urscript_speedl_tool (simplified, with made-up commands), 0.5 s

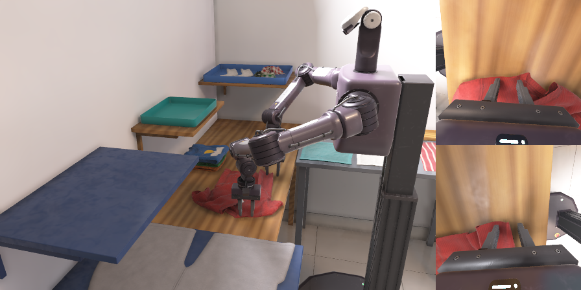R 239 828 1600, 0 100 0, 95 0 -31, 40. L 88 830 1264, 0 100 0, -98 0 17, 36. Base. Camera 1624, -1 39 92, 100 3 0

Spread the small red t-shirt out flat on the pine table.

right: speedl(in_tool([0.000, -0.017, 0.002, 0.00, 0.00, 0.00]), a=5)
right: rq_move(222)
left: speedl(in_tool([0.000, 0.000, 0.000, 0.00, -0.01, 0.00]), a=5)
left: rq_move(218)
set_base([0.000, 0.000, 0.000])
